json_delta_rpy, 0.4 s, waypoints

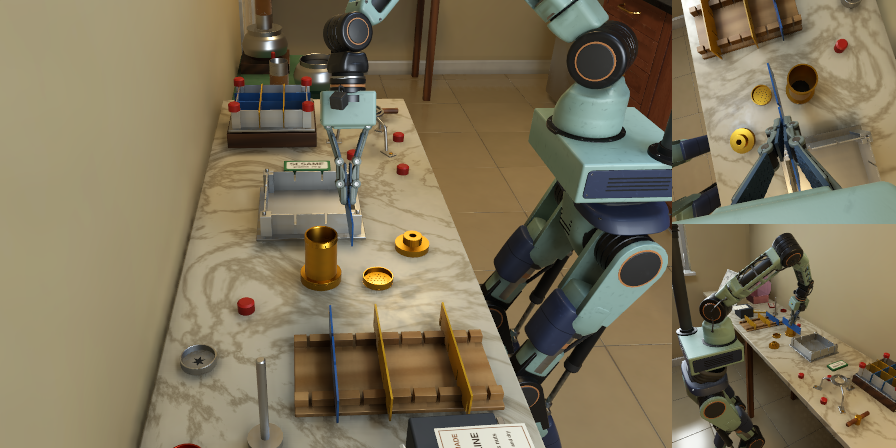R 512 135 132, 1 35 -94, 100 0 0, 2. Base. Camera 611 1157 704, -6 -85 -53, -100 7 1

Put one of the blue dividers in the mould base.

{"arm": {"position": {"x": 33.3, "y": -157.1, "z": -14.8}, "rotation": {"roll": -0.3, "pitch": 0.0, "yaw": 0.0}, "grip": 0.00}, "base": {"forward": -0.1, "left": -0.2, "turn_left": 0.0}}
